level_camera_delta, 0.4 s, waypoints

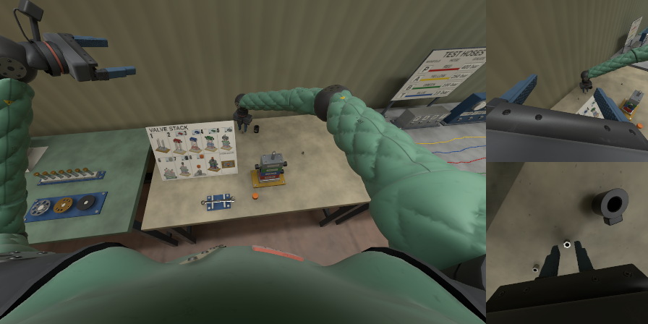R 0 770 793, 1 100 0, 90 -1 -44, 30. L -358 211 506, 53 30 79, 72 34 -61, 110. Base. Head 1 55. Camera 809, 0 83 56, 100 0 0

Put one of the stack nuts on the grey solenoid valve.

R499524499500505501500 L500500501500500500500 B500500501
